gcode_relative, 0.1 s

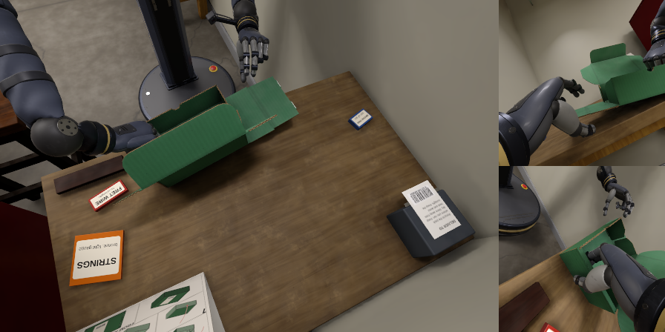R 603 -258 31, 21 9 -97, -35 94 1, 5, tips 17 36 124, 23 59 125, 7 53 124, -10 43 56, -22 42 51. L 526 53 82, 76 -40 -51, -52 10 -85, 73, tips 15 -3 124, 24 -91 125, 6 -91 125, -10 -40 66, -21 -39 60. Base. Camera 957 -207 631, -32 23 -92, 48 87 5

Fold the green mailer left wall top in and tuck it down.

T1 G91 G1 X0.0 Y0.0 Z0.0 A0.0 B0.0 C0.0 S0.0
T2 G91 G1 X7.2 Y2.2 Z-2.6 A0.3 B-1.6 C0.4 S73.0
